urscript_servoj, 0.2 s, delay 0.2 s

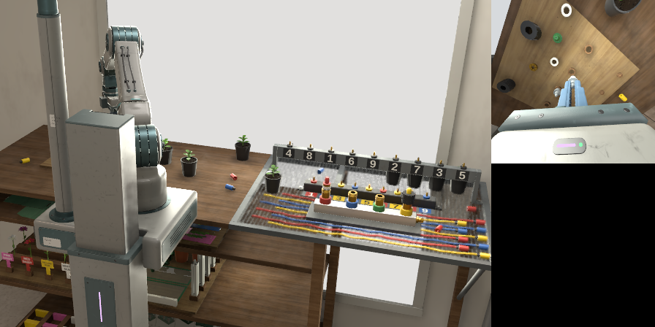R joints -29 52 5 70 -5 58 84, 603 336 124, 1 -1 -100, -76 -66 0, 6. Torso joints 598. Base. Camera -1425 -669 962, 89 22 -40, 26 -97 3
servoj([-0.5116, 0.9076, 0.0807, 1.2293, -0.0873, 1.0081, 1.4641])
rq_move(240)
set_torso([0.598])
set_base([0.000, 0.000, 0.0000])

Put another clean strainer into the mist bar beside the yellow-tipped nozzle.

servoj([-0.4049, 0.6971, 0.0968, 1.4310, -0.0857, 1.0172, 1.3063])
rq_move(255)
set_base([0.000, 0.000, 0.0004])
